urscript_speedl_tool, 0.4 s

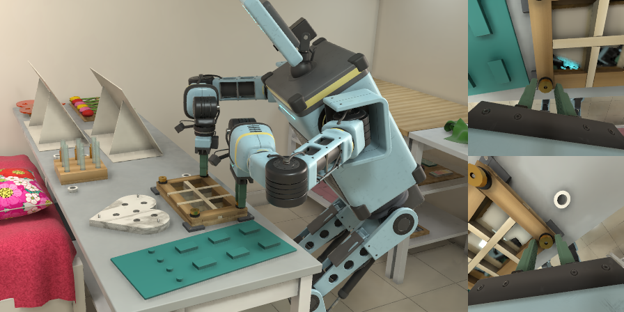R -78 672 1724, 0 100 0, 6 0 100, 35. L 39 673 1495, 0 100 0, -18 0 98, 35. Base. Camera 727, 1 34 94, 100 -3 0

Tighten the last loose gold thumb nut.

speedl(in_tool([0.000, 0.000, 0.000, -0.02, 0.01, -2.02]), a=5) # right
rq_move(173) # right
speedl(in_tool([0.000, 0.000, 0.000, 0.00, 0.00, -2.01]), a=5) # left
rq_move(174) # left
set_base([0.000, 0.000, 0.000])
